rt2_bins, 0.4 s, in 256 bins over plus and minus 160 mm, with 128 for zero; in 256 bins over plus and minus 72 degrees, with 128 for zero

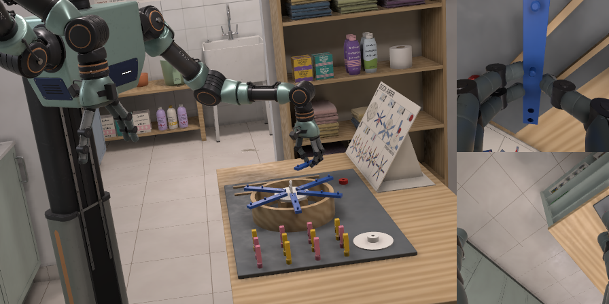R 429 -358 432, 0 0 -100, 0 100 0, 126, tips 0 -75 146, 12 74 147, -12 74 147. L 459 513 97, 0 6 -100, -97 23 1, 11, tips 0 14 144, 12 -14 146, -12 -14 146. Base. Camera 1360 -1276 789, -54 79 -30, 84 53 -12

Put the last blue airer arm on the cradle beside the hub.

0 128 128 128 128 128 128 0 128 128 128 128 128 128 128 128 128 129 89 139 122 127 51 255 128 128 128 128 128 128 128 128 128 128 128 128
